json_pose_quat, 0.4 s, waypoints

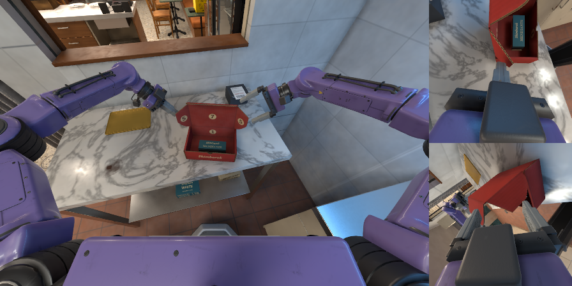R 562 -141 214, 3 80 -60, -34 -56 -76, 93. L 590 174 174, -5 -64 -77, -97 21 -11, 0. Base. Head 0 55. Camera 123 0 613, 57 0 -82, 0 -100 0
{"right": {"position": [0.562, -0.141, 0.214], "rotation": [0.443, -0.880, 0.161, 0.065], "gripper": 0.093}, "left": {"position": [0.590, 0.174, 0.174], "rotation": [0.230, 0.577, -0.742, 0.253], "gripper": 0.000}, "base": [0.000, 0.000, 0.000], "head": [-0.001, 0.961]}

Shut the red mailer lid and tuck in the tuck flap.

{"right": {"position": [0.568, -0.100, 0.203], "rotation": [0.476, -0.860, 0.173, 0.054]}, "left": {"position": [0.565, 0.147, 0.174]}}
